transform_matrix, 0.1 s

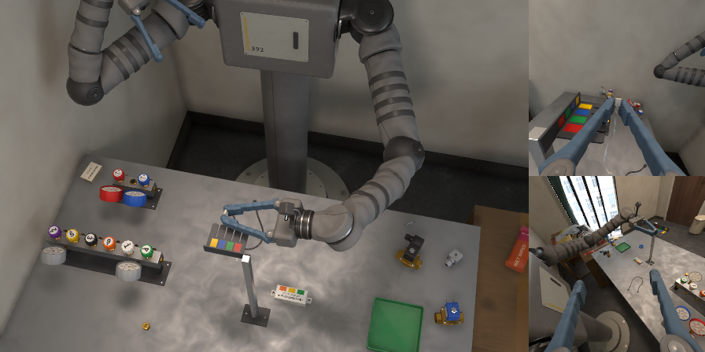R 268 -195 508, 43 74 -52, 86 -52 -3, 124. L 641 2 372, -3 -98 -17, -100 3 0, 8. Camera 1253 271 1617, -50 -15 -85, -21 98 -5
right matrix: 0.290 0.855 0.430 0.268 0.427 -0.517 0.742 -0.195 0.857 -0.032 -0.515 0.508; gripper: 0.124
left matrix: -0.002 -1.000 -0.027 0.641 -0.173 0.027 -0.985 0.002 0.985 0.003 -0.173 0.372; gripper: 0.008

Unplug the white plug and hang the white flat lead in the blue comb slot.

right matrix: 0.290 0.855 0.429 0.268 0.427 -0.517 0.742 -0.195 0.857 -0.032 -0.515 0.508
left matrix: -0.002 -1.000 -0.024 0.657 -0.176 0.024 -0.984 0.002 0.984 0.002 -0.176 0.370; gripper: 0.000
